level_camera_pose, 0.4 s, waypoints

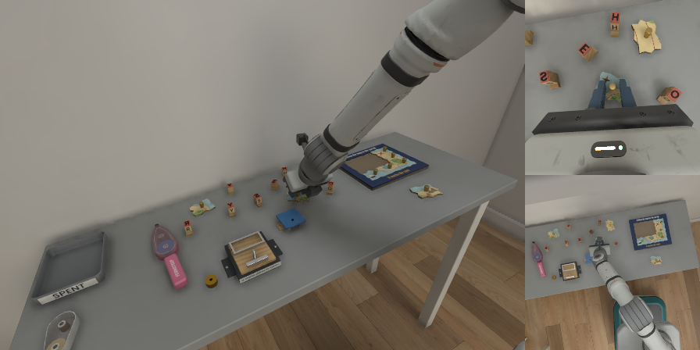R 60 443 600, -21 81 55, 94 0 35, 24. Camera 465, -5 53 84, 100 9 0
R515611400479581555594500535024

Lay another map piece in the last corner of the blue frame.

R515611400479581555594500535000
